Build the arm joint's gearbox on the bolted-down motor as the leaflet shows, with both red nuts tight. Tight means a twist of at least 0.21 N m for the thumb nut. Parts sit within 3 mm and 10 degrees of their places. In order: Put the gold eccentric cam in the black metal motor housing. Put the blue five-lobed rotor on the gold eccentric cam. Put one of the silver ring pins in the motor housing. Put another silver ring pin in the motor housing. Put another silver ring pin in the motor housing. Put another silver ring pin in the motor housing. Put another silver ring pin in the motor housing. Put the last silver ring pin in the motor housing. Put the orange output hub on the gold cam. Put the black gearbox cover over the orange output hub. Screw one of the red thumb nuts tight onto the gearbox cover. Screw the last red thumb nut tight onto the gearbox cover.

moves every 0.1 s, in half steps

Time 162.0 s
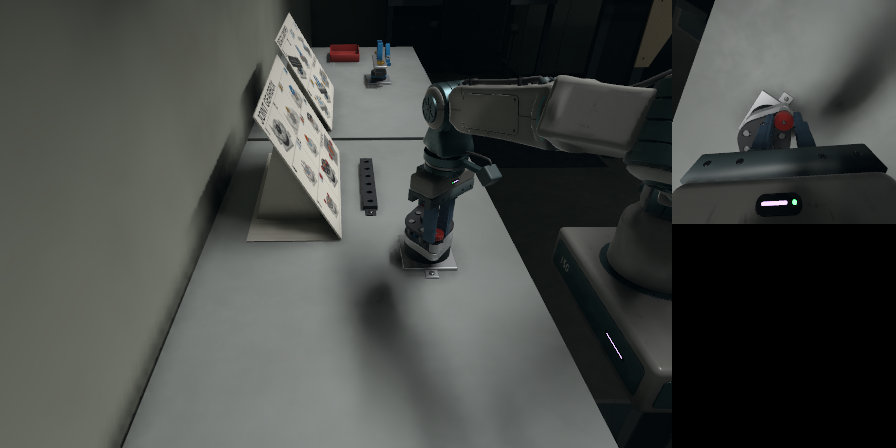C533 R542615426500600500424499435026e578536348

hold
hold
R500500500500500500500
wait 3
R500500500500490500510
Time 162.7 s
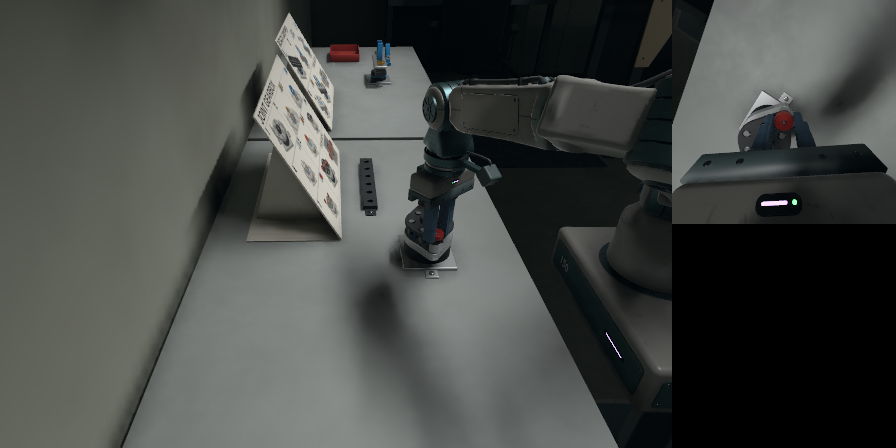C533 R542615426500600500424499435026e578536348

R499502503502452499500
R500504504502412499500
R500502504500388500500e515450528
R501500502498382501500
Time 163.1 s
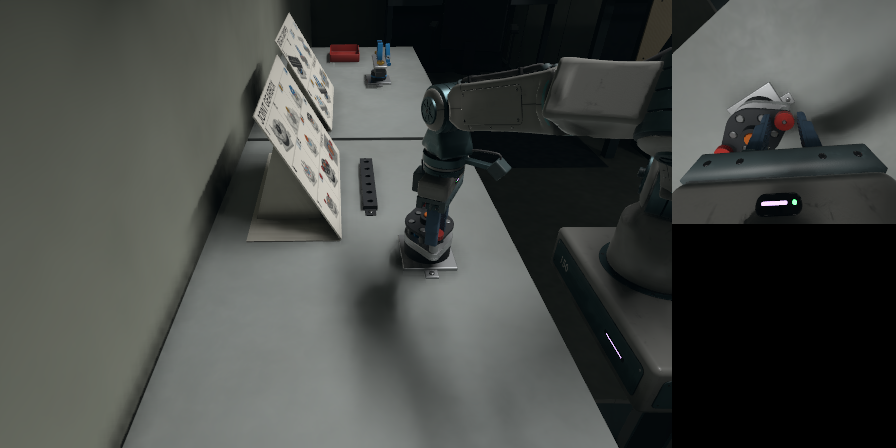C533 R542615427500600500465500406036e580530352

R500500500500382500500
R500500500500382500500
R500500500500382500500e523448540
R500498500500382500500
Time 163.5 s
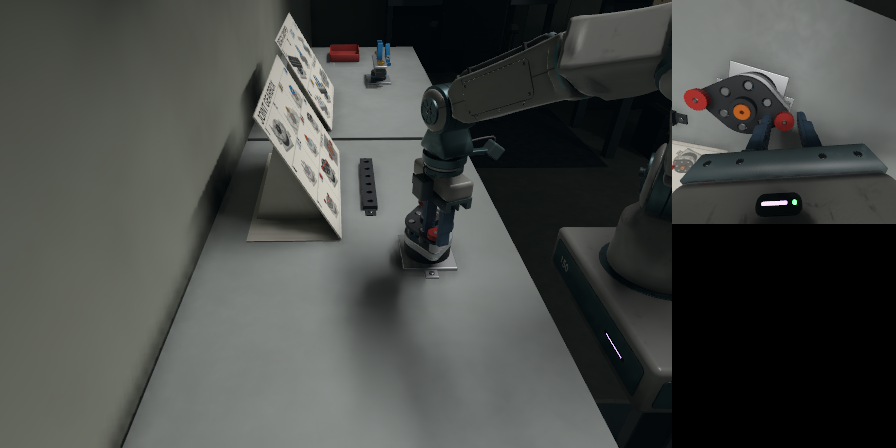C533 R542616427500600500546500411036e585518360

R500498500500382500500
R500498500500384500500
R500500500498384501500e523452553
R499500498498382501500
